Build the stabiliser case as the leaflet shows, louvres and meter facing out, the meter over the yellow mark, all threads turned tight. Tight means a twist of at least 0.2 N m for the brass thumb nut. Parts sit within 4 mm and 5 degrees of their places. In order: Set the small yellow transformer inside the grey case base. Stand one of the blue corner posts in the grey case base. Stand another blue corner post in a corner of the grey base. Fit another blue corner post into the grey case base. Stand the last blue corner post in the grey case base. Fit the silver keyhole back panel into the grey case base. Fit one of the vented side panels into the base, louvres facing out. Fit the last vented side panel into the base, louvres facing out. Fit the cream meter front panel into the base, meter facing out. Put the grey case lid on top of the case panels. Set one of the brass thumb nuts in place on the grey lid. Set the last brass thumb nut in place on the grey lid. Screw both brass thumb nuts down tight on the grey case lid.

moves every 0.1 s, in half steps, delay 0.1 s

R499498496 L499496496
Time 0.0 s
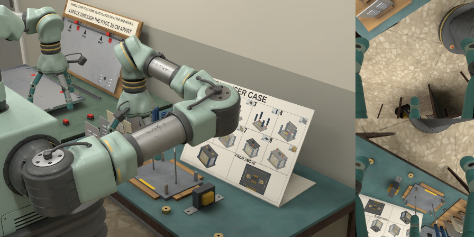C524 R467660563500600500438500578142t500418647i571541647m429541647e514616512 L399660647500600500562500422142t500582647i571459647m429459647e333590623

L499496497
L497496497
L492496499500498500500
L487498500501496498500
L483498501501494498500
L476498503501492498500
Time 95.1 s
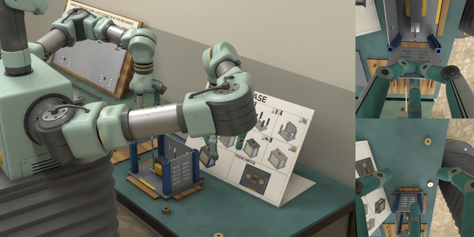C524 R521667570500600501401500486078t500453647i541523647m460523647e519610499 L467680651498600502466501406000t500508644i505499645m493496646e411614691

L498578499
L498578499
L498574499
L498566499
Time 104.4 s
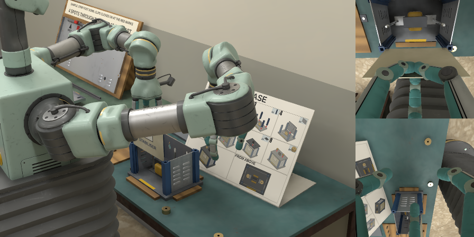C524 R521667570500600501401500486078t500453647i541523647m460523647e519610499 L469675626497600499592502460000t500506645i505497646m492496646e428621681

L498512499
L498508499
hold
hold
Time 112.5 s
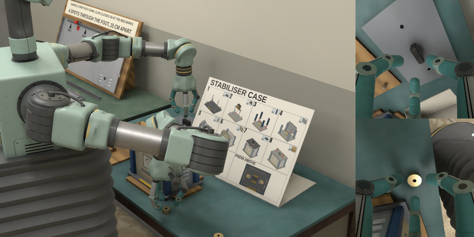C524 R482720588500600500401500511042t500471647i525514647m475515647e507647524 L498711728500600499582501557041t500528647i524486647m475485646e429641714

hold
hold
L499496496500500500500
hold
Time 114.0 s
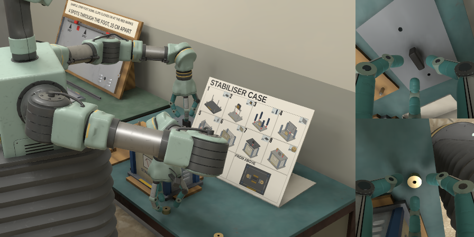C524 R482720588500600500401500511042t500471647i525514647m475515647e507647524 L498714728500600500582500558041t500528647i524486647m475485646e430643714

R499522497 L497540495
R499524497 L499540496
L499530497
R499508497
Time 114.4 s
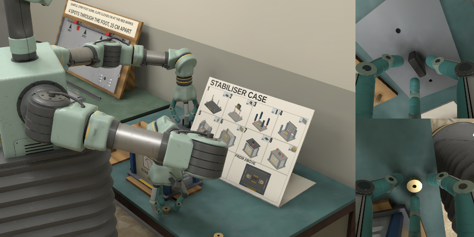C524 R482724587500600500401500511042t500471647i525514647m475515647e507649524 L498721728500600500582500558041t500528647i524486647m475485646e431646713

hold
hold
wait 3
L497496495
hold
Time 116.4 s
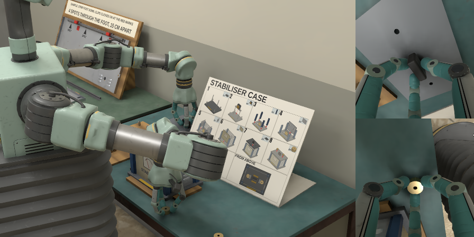C524 R482724587500600500401500511022t500482647i517510647m483510647e507650523 L498722728500600500582500558020t500520647i514491647m484490647e431647712

Lm505504500
Li501500499m505504499
Rt500507497 Lm505504499
Ri493495496 Lm506504499
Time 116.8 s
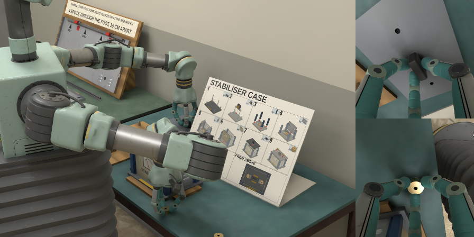C524 R482725587500600500401500511020t500483647i516510647m484510647e507650523 L498722728500600500582500558017t500521647i513492647m489493647e431647712

Lt500498499i499501500m502502499
Lt500494498i495503498m505504497
Lt500490496i491506495m508506494
R498496499 L499492497t500489495i490506494m510507493
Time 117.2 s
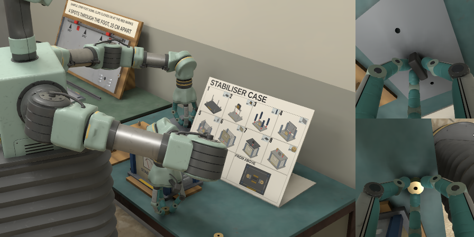C524 R482725587500600500401500511020t500483647i516510646m484510647e507650523 L498722728500600500582500558013t500520647i511493646m492494647e431647712

R498482499 L497478495i493505496m508508495
R501460498 L497456495t500489496m505508496
R507424498501492498500e512444496 L497420497t500490496i496506498
R520394496501482498500e514416490 L496388494m504509496
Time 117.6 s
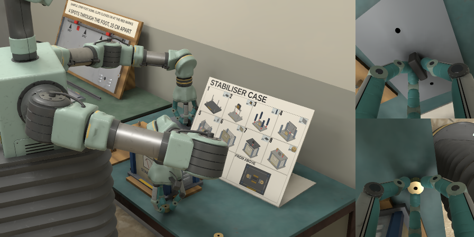C524 R483722588500600500401500511020t500483647i516510646m484510647e507649524 L498719727500600500582500558009t500519647i508494644m494494645e430646713

R541372497500464500500e513390485 L490360484
R562362497500446500500 L480348470
R577358498500434500500t500508497i491495496m510493495 L466352449500498500500
R583356498500430500500t500509496i489494495m511492494 L451366425i498506497m504509496
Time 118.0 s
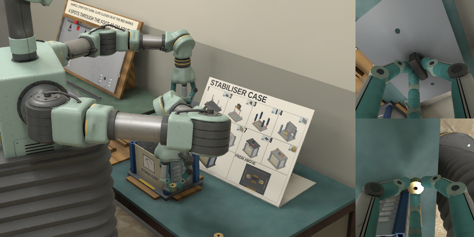C524 R490702587500600500400500491020t500483647i516510646m484510647e509634522 L497699725500600500582500558009t500520647i508494645m494495645e427636716

R582366500500428500500m512492494 L434396400
R577384498500432500500 L421428381500498500500
R556436497500448500500 L417458368
R535484497500468500500 L418478357499498502500t500489495i498506498m503509496
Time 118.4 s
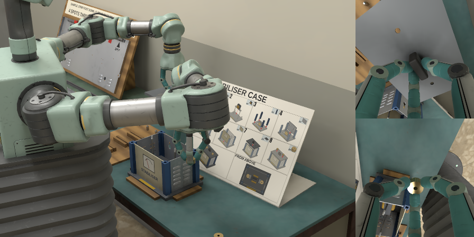C524 R503682588500600500411500454020t500483647i516510646m484509647e507616518 L487683710501600501581499559009t500520647i508495644m494495645e418627721

R516512497 L429488350499498502500
R505514497 L440494343
R501506498 L456494338497498501500t500488495i499506498m502509497
L470494334497498501500e575522464
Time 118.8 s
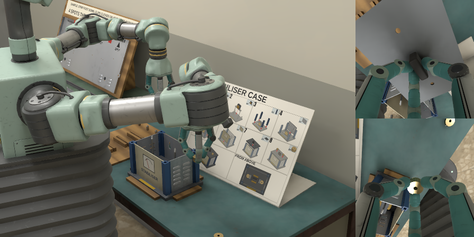C524 R506682587500600500416500446020t500483647i516510646m484509647e507614517 L476681687500600501580499560009t500520647i508495645m494495645e415627723

L489492334498498499500e599524448
L504492335
L516492335500498500500
L522494337500498500500
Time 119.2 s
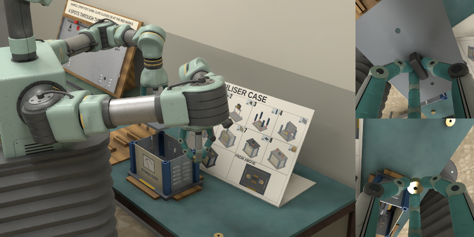C524 R506682588500600500416500446020t500483647i516510646m484509647e507614518 L475680661500600500580499560009t500520647i508495645m494495645e428630716

L523498347
L522502364498498499500
L515516404498498499500
L508528444t500487494i500506499
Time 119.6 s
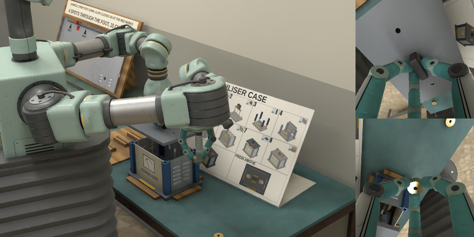C524 R506683587500600500416500446020t500483647i516510646m484509647e507614518 L479681637500600501579500561009t500520647i508495645m494495645e447632701

L501534477
L497530495
L497518501t500489495i493504495m508506494
L497508501
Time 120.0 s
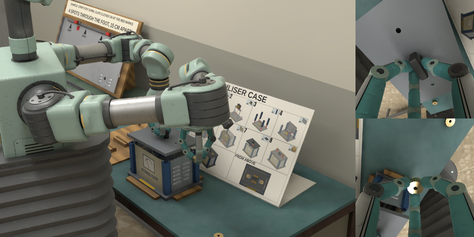C524 R506683587500600500416500446020t500483647i516510646m484509647e507614518 L480686632500600500579500562009t500520647i508495645m494495645e452636695

hold
hold
Li495505497
hold
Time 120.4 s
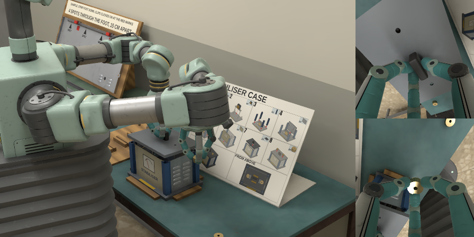C524 R506683587500600500416500446020t500483647i516510646m484509647e507614518 L480687632500600500579500562008t500520647i507494644m495495645e452637696

hold
hold
Lm506507495
R496496501 L497496501
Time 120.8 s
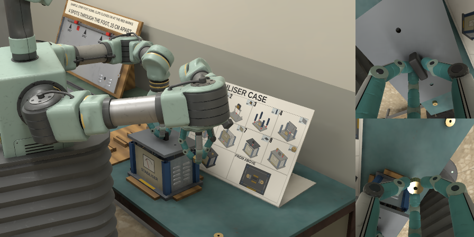C524 R506683587500600500416500446020t500483647i516510646m484509647e507614518 L480687632500600500579500562008t500520647i508494644m495494645e452637696

hold
hold
L497496501
R497498501
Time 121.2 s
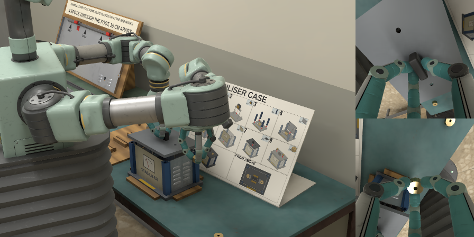C524 R506682587500600500416500446020t500483647i516510646m484509647e507614518 L480687632500600500579500562008t500520647i508494644m495495645e451637696

hold
hold
Ri490493495 L496496499503500499500i495506497m506508496
L494498498507498498500
L492500498509498497500
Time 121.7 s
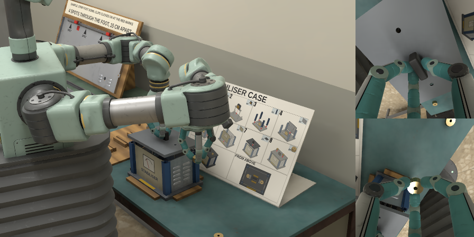C524 R506683588500600500416500446020t500483647i516510646m484509647e507614518 L480687633500600500579500562008t500520647i508495644m495495645e451637696

L493504496509498497500
L495506496507498498500
L497508497
L498510499503500499500
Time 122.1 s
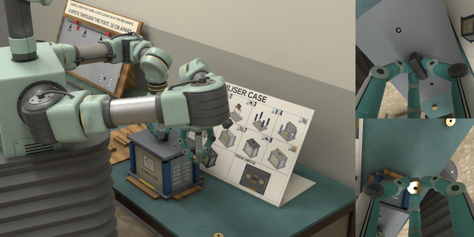C524 R506683588500600500416500446020t500483647i516509646m484509647e507614518 L479688632501600505578496562008t500520647i508495645m495495645e453636694

L497510501
L497510501
L496510501
L498512499
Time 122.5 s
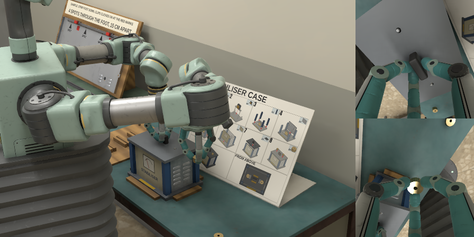C524 R506683588500600500416500446020t500483647i516509646m484509647e507614518 L479690632502600506578495562008t500520647i508495645m495495645e453637694

L498512499m505509494
L498508499
hold
hold
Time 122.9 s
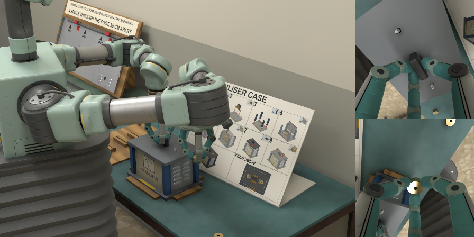C524 R506683588500600500416500446020t500483647i516509646m484509647e507614518 L479693632502600506578495562008t500520647i507495645m495495645e453639694

hold
L497498501t500494498i498503498m503504498
Lt500499500i500500501m501500500
L497496501t500501500i501499500m499499500
R497494501 L498494499t500503500i503499500m497499500
R492486510 L498480499t500504499i504498499m496499499
R484476524 L495460503500496500500t500507499i511495500m488494500
R463476555 L484432518497480497500i512494501m485493501
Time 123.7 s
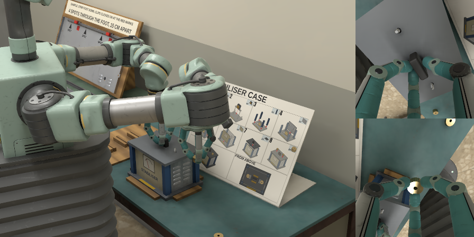C524 R506682588500600500416500446020t500483647i516509646m484509647e507614518 L479692632502600506578495562014t500523647i510493645m492493645e453639694

R444480587 L469414538493458496500t500502500i511495502
R425486619t500506497i493496496m508494496 L445424570485424493500
R415490636 L425444600482396492500i503498501m497499501
R410492645 L411466618477378493500e365552609
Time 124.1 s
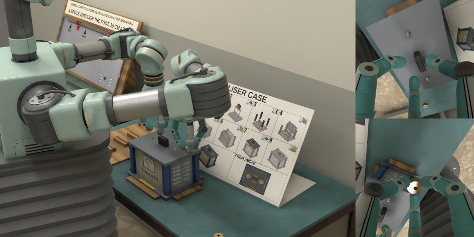C524 R499679599500600500416500446020t500483647i516509646m484509647e509612530 L476681637503600503565495576036t500528647i522488646m478487646e449634699

R408492646i493496497m508495496 L406474625475370494500e343558606
R408492645 L404476624473366498500i501500500m499500500
R410490641 L407478623472366501500
R415494632 L412488614471374505500
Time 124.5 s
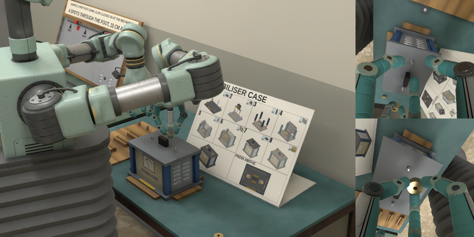C524 R485678623500600500416500446020t500483647i516509646m484509647e506612556 L462676656508599493501507600037t500527647i523487646m477486647e425642717

R423500620 L420502602473388506500
R445516585 L443522572481420506500
R467530550 L468534540490454505500
R487536519 L487530513
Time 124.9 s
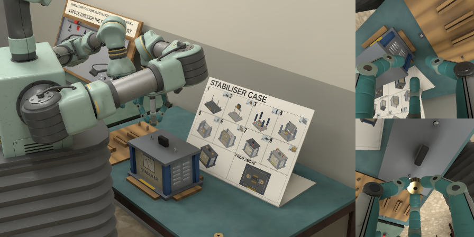C524 R472679643500600499416500446020t500483647i516509646m484509647e498613578 L449676673513598484441520578038t500527647i523487646m476486646e396648726

R497534503
L501504496500498500500
R499510497 L499500497
hold
